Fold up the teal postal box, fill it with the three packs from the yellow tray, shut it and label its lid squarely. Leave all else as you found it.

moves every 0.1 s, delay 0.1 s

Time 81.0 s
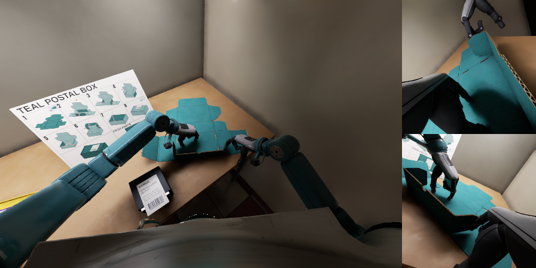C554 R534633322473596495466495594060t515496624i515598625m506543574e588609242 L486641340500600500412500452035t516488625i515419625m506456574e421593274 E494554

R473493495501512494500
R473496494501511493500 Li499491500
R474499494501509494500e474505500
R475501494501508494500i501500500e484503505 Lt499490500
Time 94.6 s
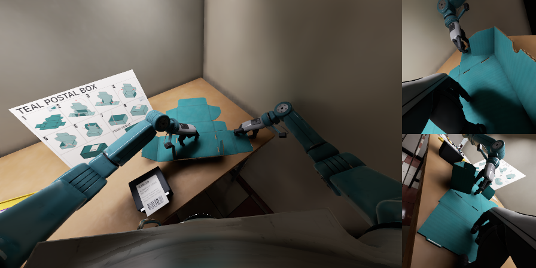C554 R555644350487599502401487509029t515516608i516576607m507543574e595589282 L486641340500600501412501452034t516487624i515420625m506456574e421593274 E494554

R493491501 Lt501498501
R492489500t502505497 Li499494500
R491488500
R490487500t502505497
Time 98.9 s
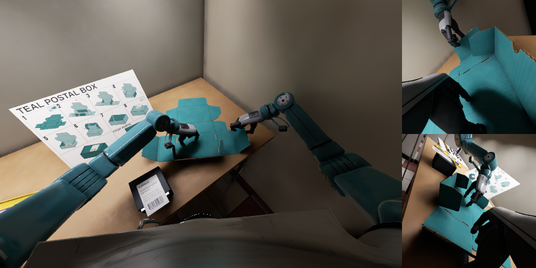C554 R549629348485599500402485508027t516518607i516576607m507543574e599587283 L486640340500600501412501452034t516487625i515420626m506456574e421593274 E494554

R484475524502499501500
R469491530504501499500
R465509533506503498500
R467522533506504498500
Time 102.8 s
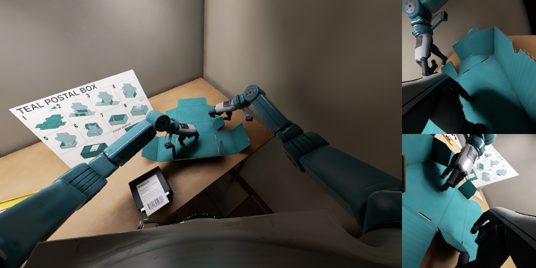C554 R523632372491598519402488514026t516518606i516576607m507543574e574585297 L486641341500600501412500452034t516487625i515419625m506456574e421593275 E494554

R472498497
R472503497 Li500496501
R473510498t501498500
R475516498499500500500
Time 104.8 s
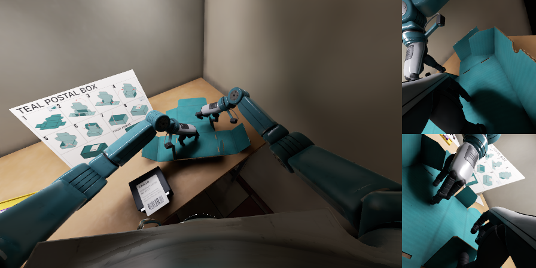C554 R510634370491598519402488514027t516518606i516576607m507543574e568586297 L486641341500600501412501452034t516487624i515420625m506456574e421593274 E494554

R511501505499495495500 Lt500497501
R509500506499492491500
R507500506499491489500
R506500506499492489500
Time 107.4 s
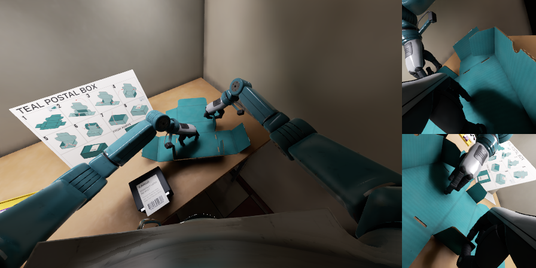C554 R517633372505598517400505500000t517534607i519554608m507543574e565579303 L486641341501600501412501452034t516487624i515420626m506456574e421593274 E494554

Li500497500
Rt500503499
Rt501503498i501496497
Rt501511493i502488491m500500497
Rt503518488i504482485 Lt500497501
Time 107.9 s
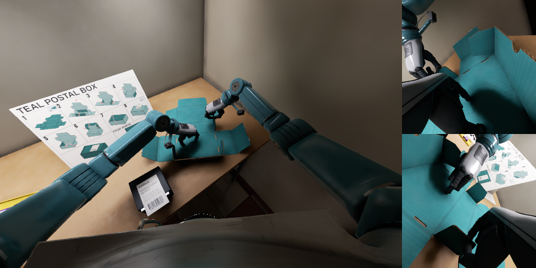C554 R517633372505598517400505500000t518537606i520551608m507543574e565579303 L486641341500600501412501452034t516487624i515419625m506456574e421593274 E494554

Rt503519487i504481484m500500497
Rt503520487i504480484m500500497 Li499498501
Rm500500497
Rm500500497
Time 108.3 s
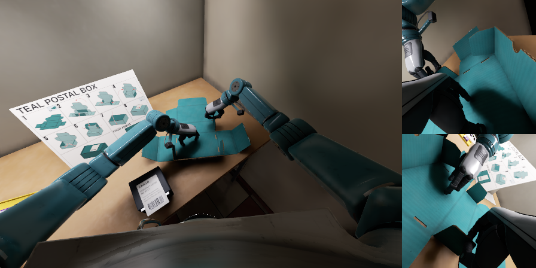C554 R516633372504598517400504500000t517537606i519551608m507544570e565578303 L487641341500600501412500452034t516487625i515420625m506456574e421593274 E494554

Rt503520486i505480483m500500497
Li500497500
R501501501m500500497
R500497496499502500500 Lt501496500
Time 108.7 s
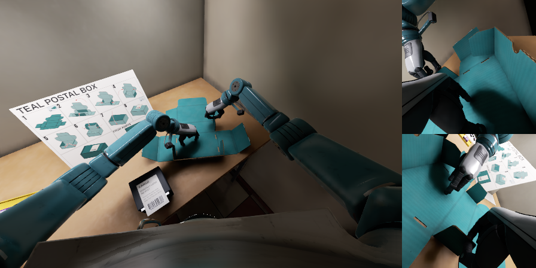C554 R516633372504598517400504500000t517537606i519551608m507544566e565579303 L487640340500600501412501452034t515487625i515420626m506456574e421593274 E494554

R499493490498505499500m500500497
R499492485497506499500 Li500497500
R499493482497506500500
R499495481497506500500m500501499
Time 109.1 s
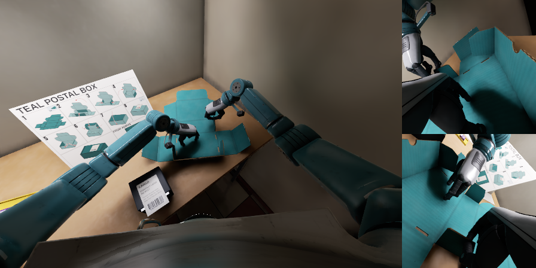C554 R516629365506599514400505508000t517537607i519551608m507544564e571583299 L487641340500600501412500452034t516487624i515420625m506456574e421593274 E494554

R499498480497506500500
R499500480497506500500
R499503479496506500500
R498506479496506501500
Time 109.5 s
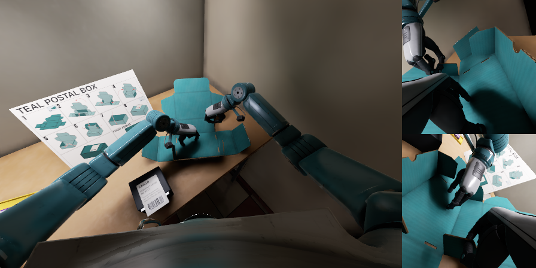C554 R516628358507599511401505515000t516537606i519551608m507545563e576588294 L487641340500600501412500452034t516487624i515419625m506456574e421593274 E494554

R498509480497506501500
R498512481497506500500
R498514482496506500500
R498517483496505500500
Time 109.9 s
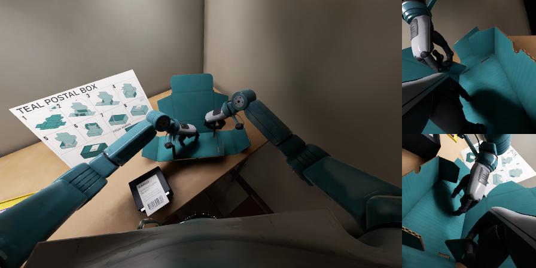C554 R515631350507599508403505524000t516537606i519551608m507545563e579592289 L486641341500600501412500452034t515487624i515419625m506456574e421593275 E494554

R499518486497505500500
R499514492
R500509497498501500500 Li500498500
R500506500
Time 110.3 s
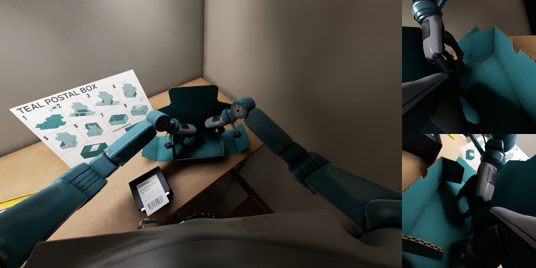C554 R515634346506600506404505529000t517537606i519551608m507545563e580595285 L486641341500600501412500452034t515487624i515419625m506456574e421593275 E494554

hold
hold
R500508501 Li500499501
R500510501
R500511501
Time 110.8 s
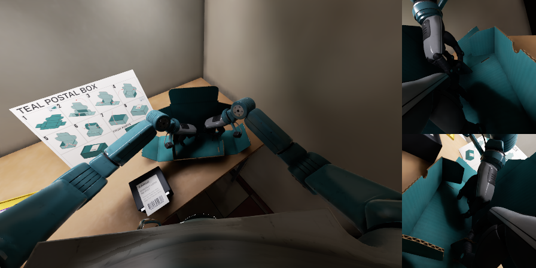C554 R515634346506600506404504529000t518537606i519550607m507545563e580595286 L487641341500600501412501452034t515487624i515419625m506456574e421593275 E494554

R500512501
R501512500
Lt501497500
Li499499500
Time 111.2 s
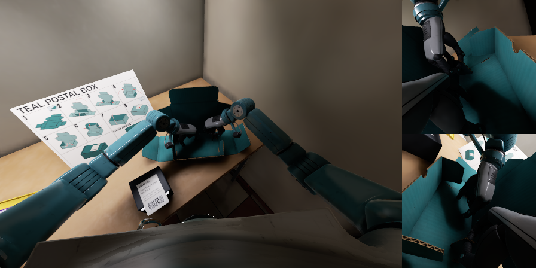C554 R515634346506600506404504529000t518536605i519550607m507545563e580595285 L487641341500600501412501452034t515487624i515419626m506456574e421593275 E494554

hold
R501512500 L500500502499500500500t501500501i499496500
R501513500 L499491501t502507501i500490500
L499479501t501509501i501490500
L499469501499500500500t499508500i501495500
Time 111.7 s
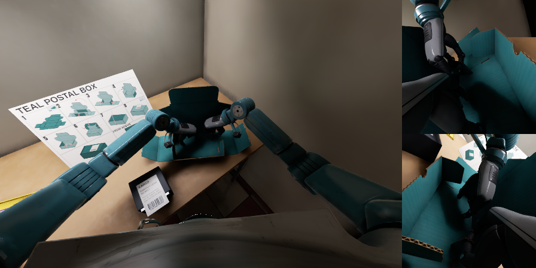C554 R515634346506600506404504529000t518536605i520550606m507545563e580595285 L486636340500600500412500452043t516491625i515411626m506456574e420592274 E494554

L499463502498499499500i501500500
L487465498496497497500i500502500
L471469491493494494500
L459476487490491492500
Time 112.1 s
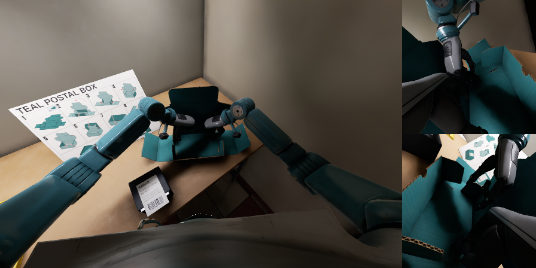C554 R515635346506600506404504529000t518536605i520550606m507545563e580595285 L480621338505600495415502448047t515495625i515411626m506456574e413588275 E494554

R502513500 L454481487489489491500
L453485489489488491500
L453489490489488491500
L453494493490487492500
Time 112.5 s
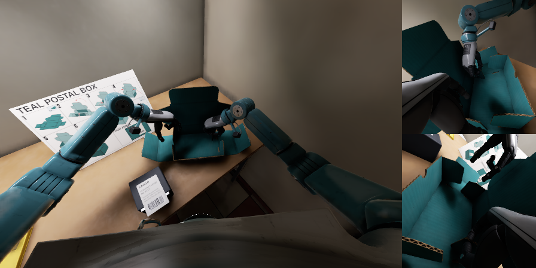C554 R515635346506600506404504529000t518536605i520550606m507545563e580595285 L464614332518597484424504436047t515495625i515411626m506456574e399587265 E494554

L454498495490486493500
L457502495491485493500
L460507495492485493500
L463512494492485494500
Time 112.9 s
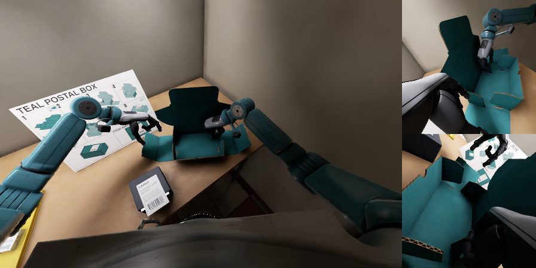C554 R515635346506600506404504529000t518536605i520550606m507545563e580595285 L445613328533591477439502421047t515495625i515411626m506456574e390585255 E494554

L466516493493484495500
L469521491494484495500
L472526488494483495500
L477531486495483495500
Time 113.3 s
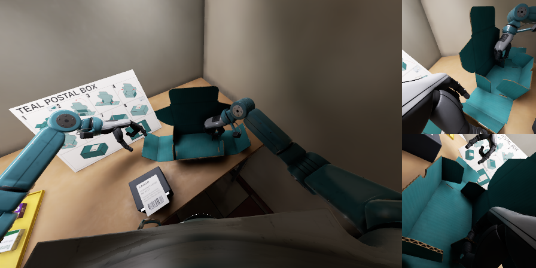C554 R515635346506600506404504529000t518536605i520550606m507545563e580595285 L432620324546586478459498409047t515495625i515411626m506456574e385586242 E494554

L481533484496484496500
L486532485497486496500
L490527487498488497500
L495516493
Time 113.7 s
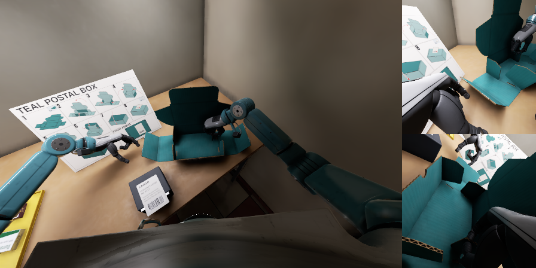C554 R515635346506600506404504529000t518536605i520550606m507545563e580595285 L424634317557581486483495402047t515495625i515411626m506456574e384587230 E494554

hold
hold
hold
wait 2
L501502502
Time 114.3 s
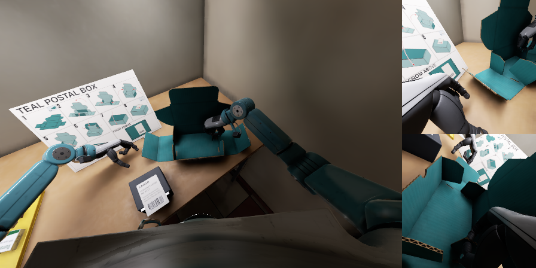C554 R515635346506600506404504529000t518536605i520550606m507545563e580595285 L424635316557581487484495401047t515495625i515411626m506456574e384588229 E494554

L501502503
hold
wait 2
Lt499503500i506501500
hold
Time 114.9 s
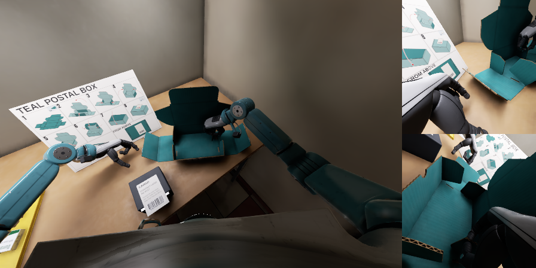C554 R515635346506600506404504529000t518536605i520550606m507545563e580595285 L424636317557581487484495401047t515496625i516412626m506456574e384588229 E494554

hold
hold
hold
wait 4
L510506503500499500500
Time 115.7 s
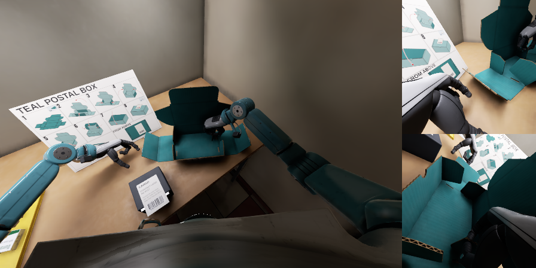C554 R515635346506600506404504529000t518536605i520550606m507545563e580595285 L424636317557581487484495401049t514498625i521412626m506456574e384588229 E494554

L520512505
L525512506
L526509505
L526507504
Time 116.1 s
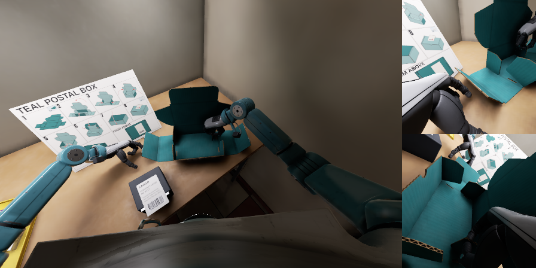C554 R515635346506600506404504529000t518536605i520550606m507545563e580595285 L433640318557581487485495401049t514498625i521412626m506456574e389592231 E494554

L524505504
L521503504
L517500503
L512494502501499500500i501499500
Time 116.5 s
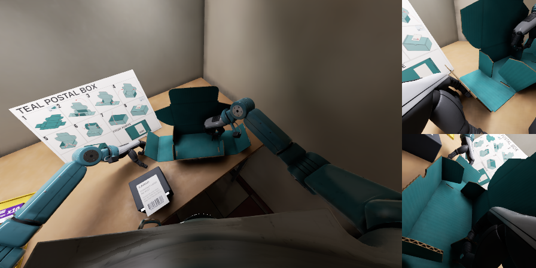C554 R515635346506600506404504529000t518536605i520550606m507545563e580595285 L442640319557581488485495401048t514498625i519414625m506456574e392595233 E494554

L511489501502498500500
L513485499505494501500i505495499
L517483497508490502500i506492499
L520482495509489502500i508490499
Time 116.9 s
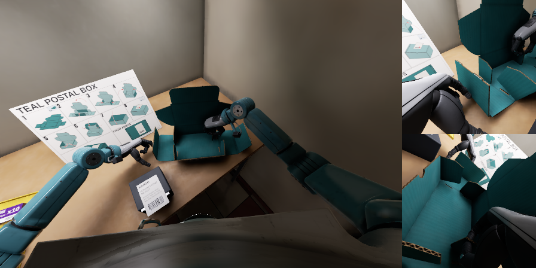C554 R515634347506600506404504529000t518536605i520550606m507545563e580595285 L447634319555583502497504400048t514498625i521413625m506456574e393596228 E494554

L523482495508490501500i509488500
R502513497 L524484496506493501500i507491500
L523485496504496502500i502497501
R501512498 L523488494505495502500i495507502
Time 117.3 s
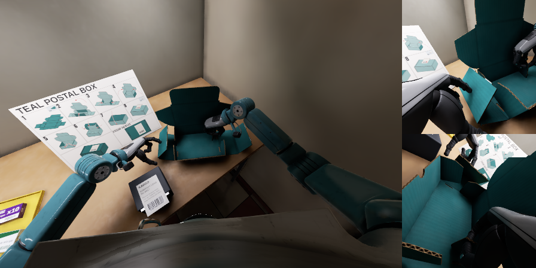C554 R515635346506600505404504529000t518536605i520550606m507545563e580595285 L456626317552584515508513401054t514498625i527403625m506456574e401602221 E494554

L524492493507493502500
L525495492509490502500i497506501
L525497493511488502500i499503500
L522500494513487503500i499503500
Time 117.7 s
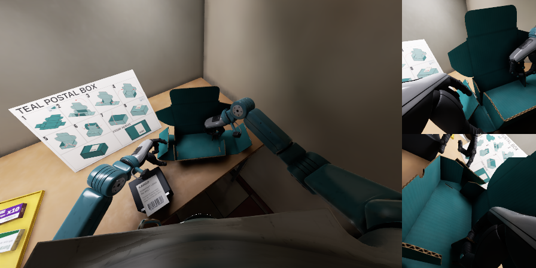C554 R515635346506600505404504529000t518536605i520550606m507545563e580595285 L464624315547582532520525405050t514498625i522409626m506456574e419609211 E494554

L519503496513487504500i498503501e554504467
L516505498513488505500e548499472
L514504499512489504500e545495476
L510503499508493503500i500501500e530495485
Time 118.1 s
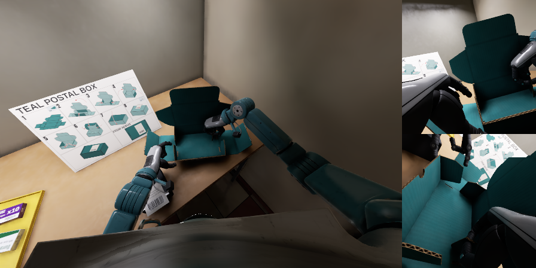C554 R515635346506600505404504529000t518536605i520550606m507545563e580595285 L471625314534576556535545418049t514498625i521412627m506456574e440609199 E494554

Le512498494
hold
R501513498
hold
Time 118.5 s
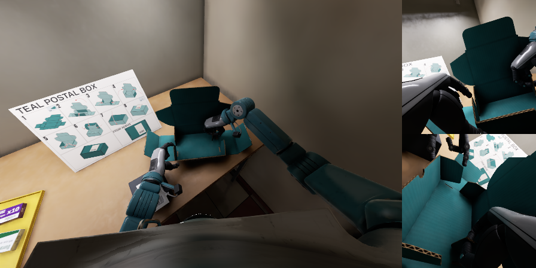C554 R515635346506600505404504529000t518536605i520550606m507545562e580595285 L472625314533575557536546419049t514498625i521413627m506456574e443608198 E494554

hold
hold
L499501501
hold
hold
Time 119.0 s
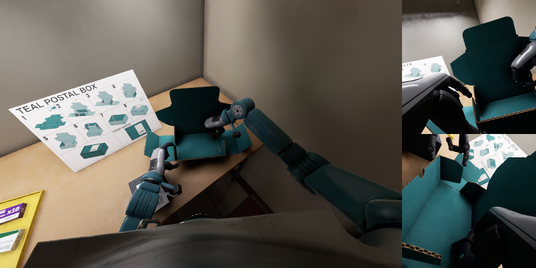C554 R515635346506600506404504529000t518536605i520550606m507545562e580595285 L472625314533575557536546419049t514498625i521413627m506456574e443608198 E494554

L500500501
hold
L499495501
L496484501e487502505
L487476502497502501500e470504514
L475475503492506504500
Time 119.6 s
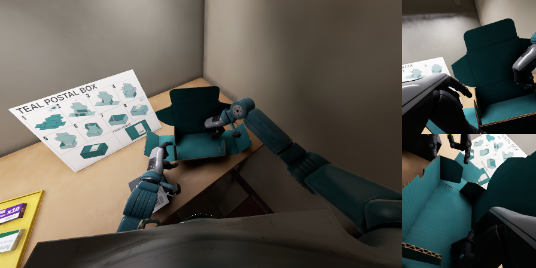C554 R515635346506600506404504529000t518536605i520550606m507545562e580595285 L470621314533575557535546419049t514498625i521413627m506456574e437609200 E494554

L465479505488509505500
L459486505487511504500
L457494505486511502500
L457501506486511499500
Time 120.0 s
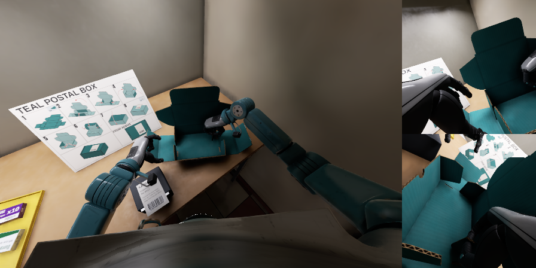C554 R515635346506600506404504529000t518536605i520550606m507545562e580595285 L455613314534585539521534408049t514498625i521412627m506456574e408605214 E494554

L460508507486511497500
L463514507487512495500
L468518506487512494500
L473521507488511492500
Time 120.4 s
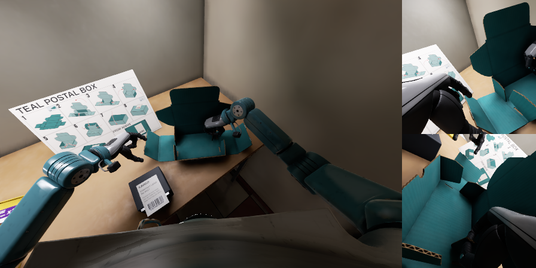C554 R515635346506600506404504529000t518536605i520550606m507545562e580595285 L437619316544589512504512401049t514498625i521412627m506456574e386590221 E494554

L480524507489511491500
L485525507490511491500
L491526506492509492500
L497529504494507494500
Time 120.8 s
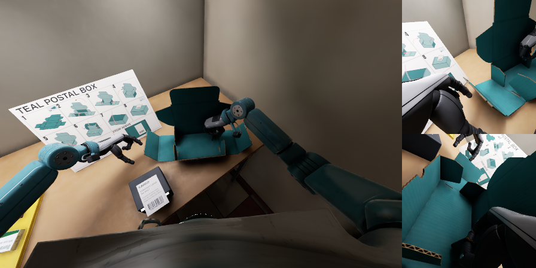C554 R515635346506600506404504529000t518536605i520550606m507545562e580595285 L431627317554584494490499400049t514498625i521412627m506456574e382585228 E494554

L503529503497504496500
L508527502
L512521502
L515514503
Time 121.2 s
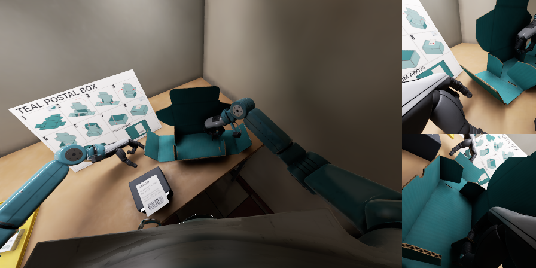C554 R515635346506600506404504529000t518536605i520550606m507545562e580595285 L433639318558581488485496401049t514498625i521412627m506456574e387591231 E494554

L516508503
L515504503
L514501503
L513500503
